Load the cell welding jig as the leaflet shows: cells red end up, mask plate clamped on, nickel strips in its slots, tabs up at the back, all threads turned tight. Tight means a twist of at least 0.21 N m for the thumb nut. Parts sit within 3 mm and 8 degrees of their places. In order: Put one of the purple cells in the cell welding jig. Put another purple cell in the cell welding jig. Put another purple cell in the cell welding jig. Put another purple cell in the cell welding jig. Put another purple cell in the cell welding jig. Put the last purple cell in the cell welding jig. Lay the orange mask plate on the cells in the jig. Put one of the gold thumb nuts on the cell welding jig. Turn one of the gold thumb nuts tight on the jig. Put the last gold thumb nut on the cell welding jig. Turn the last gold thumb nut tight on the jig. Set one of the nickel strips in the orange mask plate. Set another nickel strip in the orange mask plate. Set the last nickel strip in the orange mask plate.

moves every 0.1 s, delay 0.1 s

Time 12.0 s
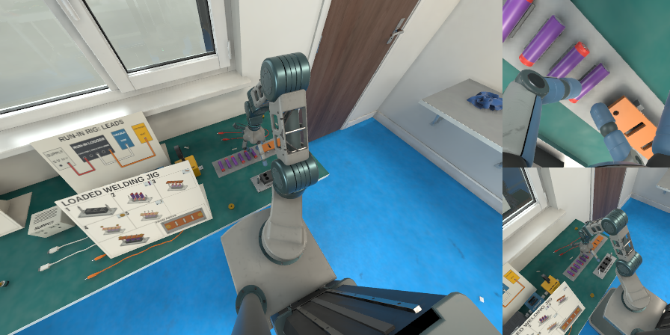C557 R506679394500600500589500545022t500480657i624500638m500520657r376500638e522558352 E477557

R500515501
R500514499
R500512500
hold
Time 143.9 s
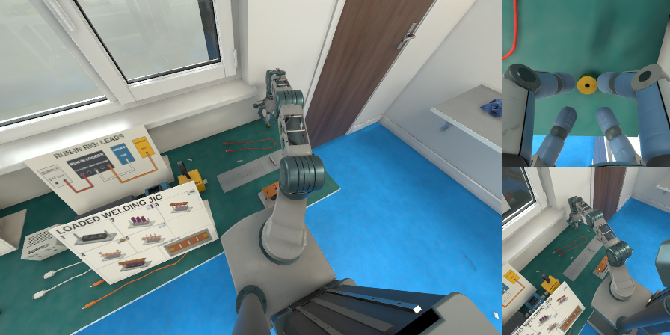C557 R530677450500600500530500596039t500471657i529500658m500529658r471500658e535597380 E477557

hold
hold
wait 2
R499508501
R499516501
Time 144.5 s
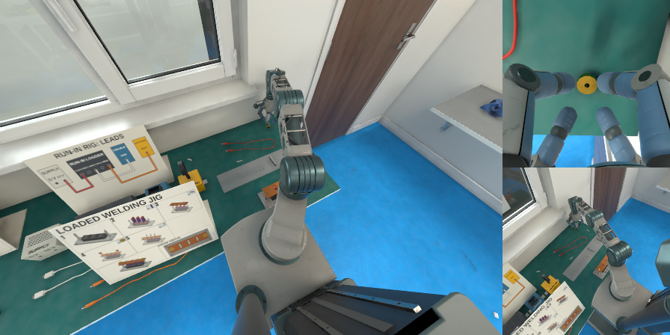C557 R530677450500600500530500596039t500471657i529500658m500529658r471500658e535598380 E477557

R499518501
R500515500
R501513500
R501512500
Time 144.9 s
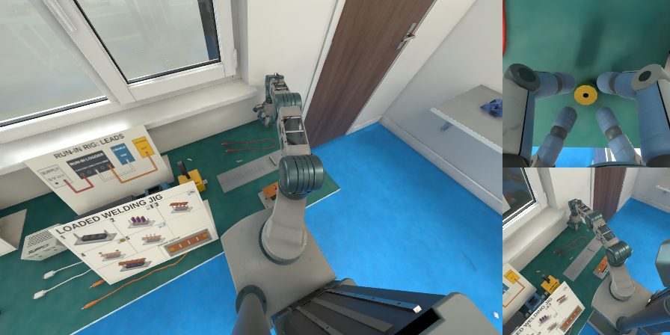C557 R530685451500600500529500596039t500471657i529500658m500529658r471500658e535601381 E477557

R500507500
hold
hold
Rt500504500i494500500m500495500r506500500
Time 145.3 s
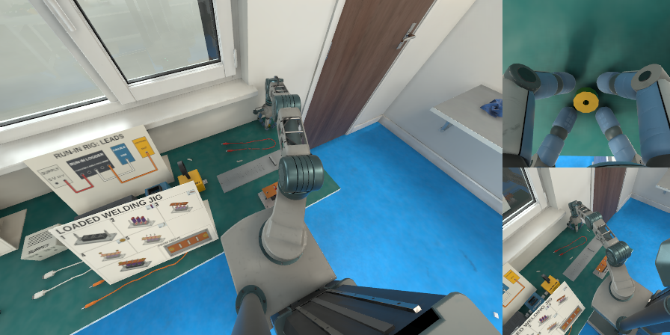C557 R530687450500600500530500596039t500471657i529500658m500529658r471500658e535602381 E477557

hold
Rt500504500i494500500m500495500r506500500
Rt500504500i494500500m500495500r506500500
Rt500504501i494500500m500495500r506500500
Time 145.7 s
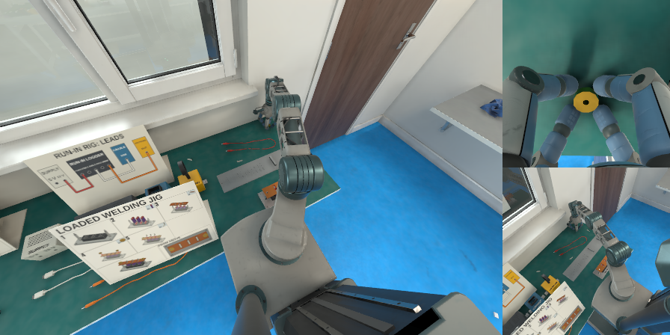C557 R530687450500600500530500596029t500476657i523500658m500524658r477500658e535602381 E477557

Rt500504500i497500500m500495500r501500499
Rt500505500i499500499m500500499r501500499
Rt500503499i494500497m500495498r507500497
Rt500505497i489500495m500490495r513500495
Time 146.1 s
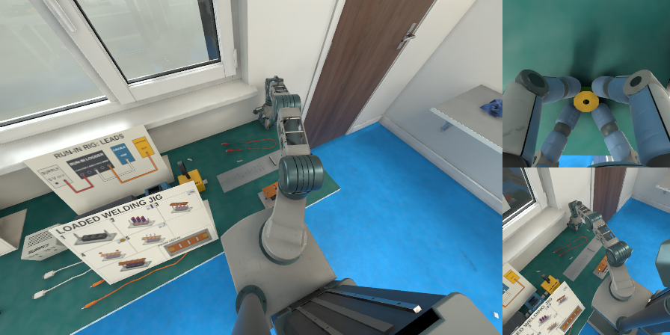C557 R530687450500600500530500596025t500479658i522500658m500523658r478500658e535602381 E477557

Rt500507495i485500493m500485493r517500493
Ri485500493
Rt500507497r515500493
hold
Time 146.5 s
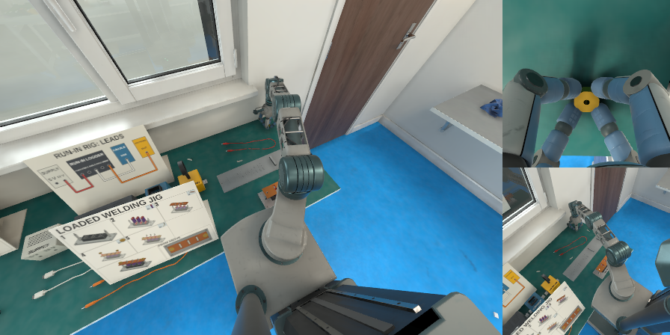C557 R530687450500600500530500596023t500479656i521500658m500521657r479500658e535602381 E477557

hold
R500488500
R500477499500498501500
R499471491500490501500
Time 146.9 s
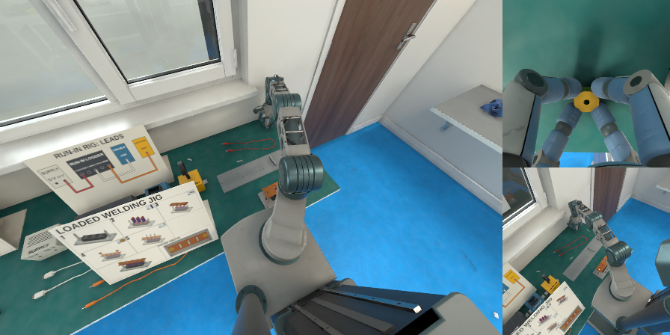C558 R530682450500600500528500596023t500479657i521500658m500521657r479500658e535599381 E477557

R497473481500480500500
R494480469500467500500
R492489459499457500500e511467471
R492493454499453500500
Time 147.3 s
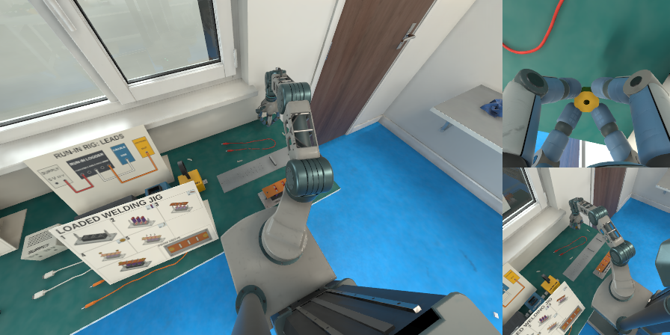C558 R528674438500600501484499599023t500479657i521500658m500521657r479500658e539584371 E477557

R492493454499452500500
R492493454499451500500
R492494454499451500500
R492494454499451500500
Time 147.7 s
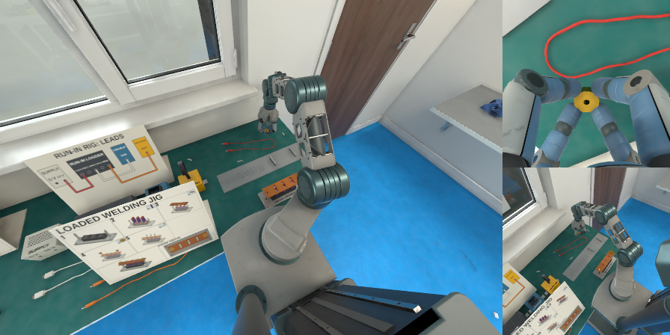C558 R524672419500600500423499564023t500479657i521500658m500521657r479500658e542572357 E477557

R491493455499451500500
R491493455499452500500e505483468
R492493455499452500500
R493494454499452499500
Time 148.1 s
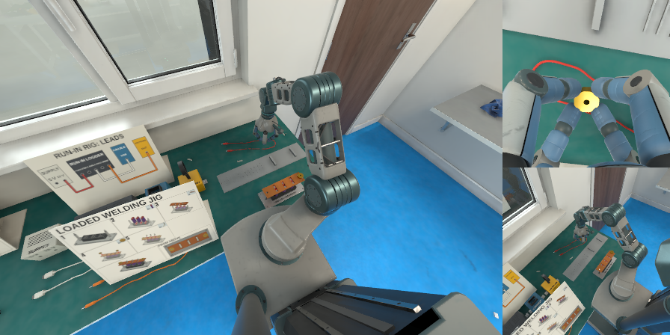C557 R521669399500600500400500497023t500479657i521500658m500521657r479500658e544564343 E477557

R491494455500451500500
R491493455499451500500
R492493455499452500500
R492494455499452500500
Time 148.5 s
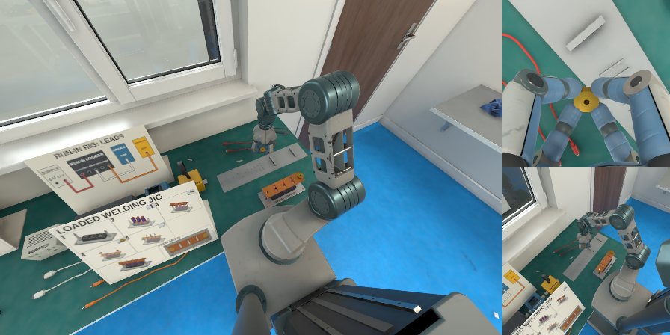C557 R517666380500600500427500432023t500479657i521500658m500521657r479500658e545556330 E477557

R492494455499451499500i486501494r515501494
R492493455500451499500i486501494r515501494
R492493455500452500500i485501494r515501494e508491469
R492494456499454500500i486501494r515501493
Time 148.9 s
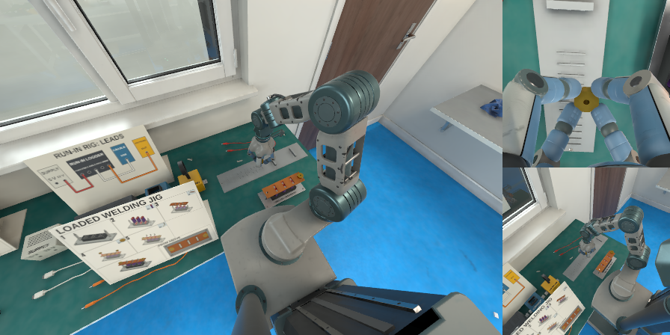C558 R514663360500600501491501400023t500479657i521500658m500521657r479500659e548551317 E477557

R493495460499458500500i486501494r515501493
R495501473499470500500i486501493r515501493
R498506486499484500500i485501493r515501493
R499506494499494500500i485501493r515502493
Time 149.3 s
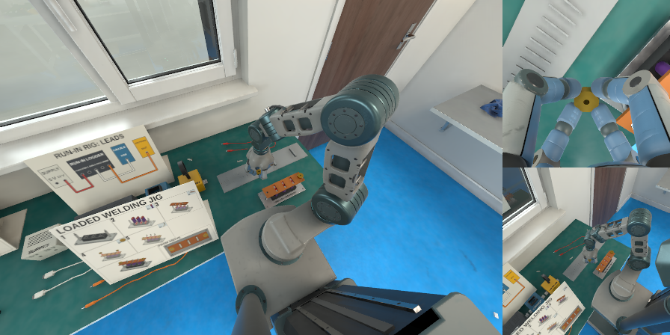C557 R511664348500600501535501406023t500479657i521500658m500521657r479500659e549549311 E477557

Ri486502494r515502493
R500500500i486502494r515502493
Ri486502494r515502493
Ri485502493r515502492
